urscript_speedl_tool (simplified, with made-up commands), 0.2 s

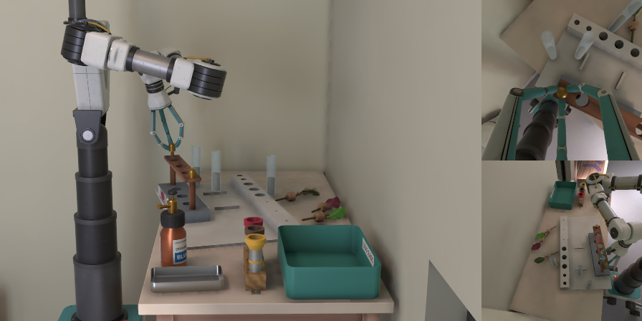R -234 518 2363, 22 95 20, 24 15 -96, 19, tips 0 -15 199, 14 8 199, -14 9 199. Base. Camera 705, 0 24 97, 100 0 0

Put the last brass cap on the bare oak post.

speedl(in_tool([-0.001, -0.002, 0.013, -0.01, -0.01, 0.00]), a=5)
rq_move(249)
set_thumb([0.000, 0.000, 0.000])
set_index([0.000, 0.000, 0.000])
set_middle([0.000, 0.000, 0.000])
set_base([0.000, 0.000, 0.00])
